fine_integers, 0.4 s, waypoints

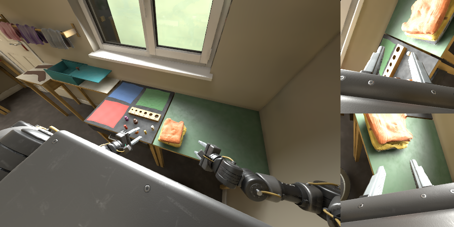R 380 -32 225, 54 52 -66, 80 -6 60, 50. L 333 315 219, 89 -25 -39, -44 -26 -86, 50. Base. Head 22 53. Camera 119 27 822, 56 23 -80, 38 -93 0
37979,-3227,22456,18460,21099,12658,5034,33275,31451,21859,-16859,15209,-13550,4977,0,0,0,3844,9255

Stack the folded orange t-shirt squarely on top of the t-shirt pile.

37817,-3174,22355,18559,21215,12563,5034,33269,31507,21841,-16848,15200,-13561,4977,0,0,-3,3820,9254
